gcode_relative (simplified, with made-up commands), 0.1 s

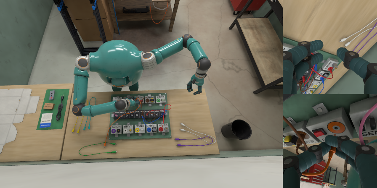R 272 128 906, -41 42 -81, -45 -86 -22, 0, tips 0 -8 143, 12 1 144, -12 15 148. L 277 542 1063, 34 -2 -94, 82 51 28, 21, tips 0 19 146, 12 -18 147, -12 -18 147. Base. Camera 643 164 1951, -38 1 -93, 4 100 -1

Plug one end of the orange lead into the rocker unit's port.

T1 G91 G1 X0.1 Y-0.3 Z-3.1
T2 G91 G1 X0.0 Y0.0 Z0.0 A0.0 B0.0 C0.0 S20.6
